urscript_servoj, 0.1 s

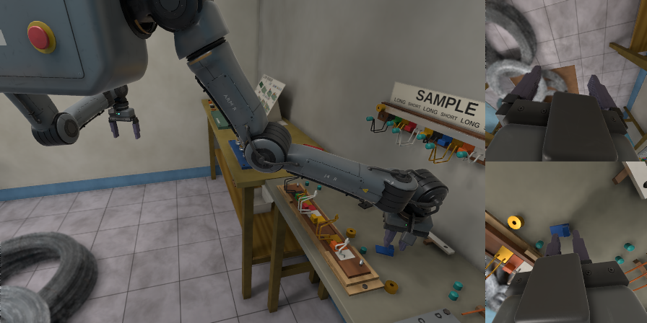R joints 4 26 101 58 -28 -81 -61, 82 -777 869, 21 -4 -98, -20 -98 0, 26. L joints 14 -4 7 89 -24 -104 17, 505 238 956, 0 0 -100, 0 -100 0, 94. Torso joints 592. Base. Camera -493 -440 1387, 88 13 -46, 15 -99 0
servoj([0.0633, 0.4452, 1.7632, 1.0152, -0.4844, -1.4194, -1.0645]) # right
rq_move(183) # right
servoj([0.2435, -0.0698, 0.1298, 1.5605, -0.4194, -1.8145, 0.2991]) # left
rq_move(0) # left
set_torso([0.592])
set_base([0.000, 0.000, 0.0000])

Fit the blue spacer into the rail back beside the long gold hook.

servoj([0.0594, 0.4482, 1.7583, 1.0004, -0.4802, -1.4068, -1.0651]) # right
set_base([0.000, 0.000, 0.0003])
